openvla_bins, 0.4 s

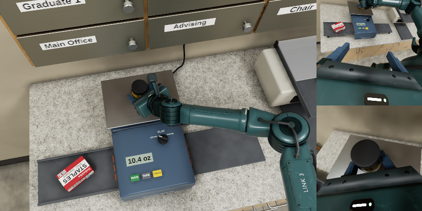R -67 -45 965, -49 -30 82, 78 -57 26, 59. L -73 404 477, 21 -42 88, 98 16 -15, 110. Camera 999, 1 -44 -90

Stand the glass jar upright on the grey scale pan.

128 128 128 128 127 128 198 128 128 128 128 128 128 255
